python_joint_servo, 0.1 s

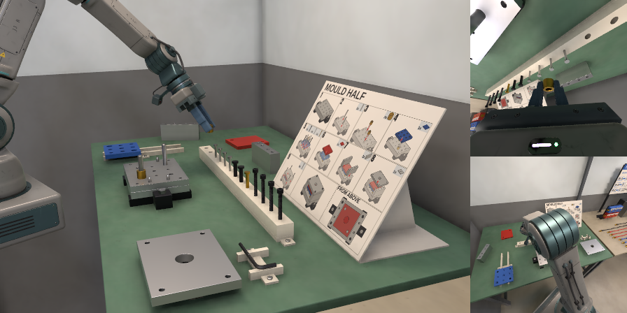R joints -6 23 -17 113 -44 28 87, 579 -168 990, 31 -48 -82, 85 53 1, 20. Torso joints 509. Base. Camera -189 -1102 1263, 65 70 -29, 73 -68 -3
arm.servo_j([-0.104, 0.410, -0.290, 1.964, -0.770, 0.492, 1.516])
arm.gripper.move(0.020)
torso.move(0.509)
base.move(0.000, 0.000, 0.000)

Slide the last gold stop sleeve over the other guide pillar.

arm.servo_j([-0.097, 0.290, -0.210, 2.110, -0.880, 0.596, 1.731])
arm.gripper.move(0.000)
base.move(0.000, 0.000, -0.001)
